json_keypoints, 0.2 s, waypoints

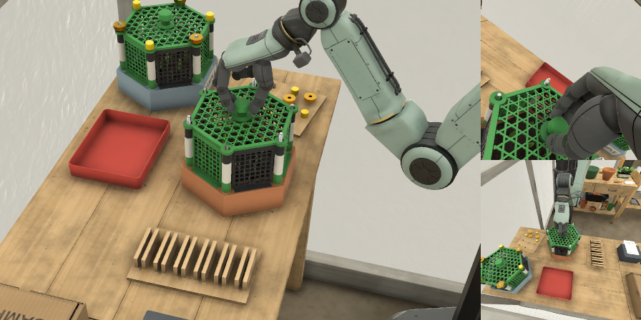R 360 -462 197, 4 -2 -100, 65 -76 4, 23, tips 19 33 149, 31 76 150, 8 76 150, -13 51 68. Camera 1018 432 1038, -44 -60 -67, -82 57 3
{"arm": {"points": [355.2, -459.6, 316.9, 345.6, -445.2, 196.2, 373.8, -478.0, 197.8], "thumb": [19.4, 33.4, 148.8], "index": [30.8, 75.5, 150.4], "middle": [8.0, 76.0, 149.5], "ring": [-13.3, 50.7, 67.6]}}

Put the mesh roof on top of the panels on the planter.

{"arm": {"points": [354.4, -459.9, 317.3, 349.8, -451.2, 196.9, 368.2, -472.8, 198.0], "thumb": [19.9, 36.9, 147.8], "index": [30.3, 73.0, 149.9], "middle": [8.0, 74.0, 149.0], "ring": [-13.2, 50.3, 67.9]}}
